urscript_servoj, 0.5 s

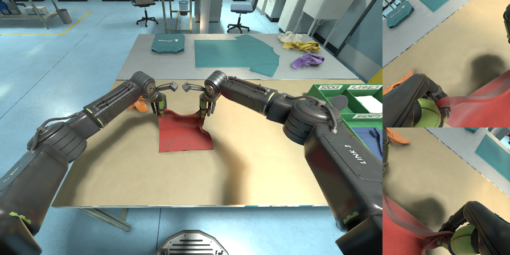R joints 77 13 -88 57 65 -61 48, 629 -53 906, -22 6 -97, 97 5 -22, 0, tips 16 39 126, 21 54 127, 7 52 126, -13 47 122, -28 49 109. L joints 65 22 -65 63 53 -69 36, 629 128 905, -22 -9 -97, -97 5 22, 0, tips 11 -46 121, 18 -57 125, 4 -57 125, -13 -51 122, -28 -53 109. Torso joints 477. Base. Head 0 50. Camera 103 1 1441, 64 0 -77, 0 -100 0
servoj([1.3428, 0.2342, -1.5440, 0.9984, 1.1298, -1.0733, 0.8338]) # right
rq_move(255) # right
set_thumb([0.016, 0.039, 0.126]) # right
set_index([0.021, 0.054, 0.127]) # right
set_middle([0.007, 0.052, 0.126]) # right
set_ring([-0.013, 0.047, 0.122]) # right
set_little([-0.028, 0.049, 0.109]) # right
servoj([1.1381, 0.3831, -1.1350, 1.0977, 0.9298, -1.1985, 0.6367]) # left
rq_move(255) # left
set_thumb([0.011, -0.046, 0.121]) # left
set_index([0.018, -0.057, 0.125]) # left
set_middle([0.004, -0.057, 0.125]) # left
set_ring([-0.013, -0.051, 0.122]) # left
set_little([-0.028, -0.053, 0.109]) # left
set_torso([0.477])
set_base([0.000, 0.000, 0.0000])
set_head([0.0012, 0.8719])

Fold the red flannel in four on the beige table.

servoj([1.2884, 0.0587, -1.5048, 0.5980, 1.1827, -0.9598, 0.6011]) # right
set_thumb([0.021, 0.080, 0.103]) # right
set_index([0.019, 0.029, 0.115]) # right
set_middle([0.005, 0.040, 0.119]) # right
servoj([1.1464, 0.2445, -1.1256, 0.7710, 0.9446, -1.0613, 0.4759]) # left
set_thumb([0.020, -0.072, 0.106]) # left
set_index([0.020, -0.037, 0.116]) # left
set_middle([0.004, -0.048, 0.120]) # left
set_base([0.000, 0.000, -0.0002])
